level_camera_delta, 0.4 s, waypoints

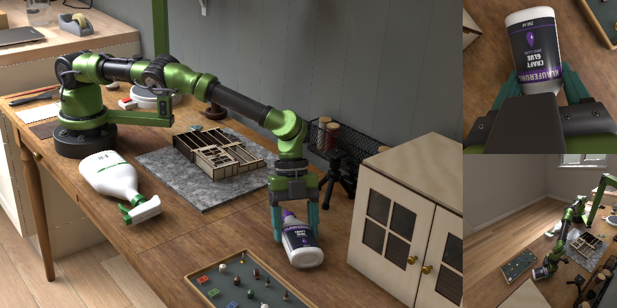R 139 691 939, 8 91 -40, -99 2 -16, 64. Camera 712, 0 48 88, 100 -1 0

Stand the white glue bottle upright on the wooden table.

R498490501504502499490
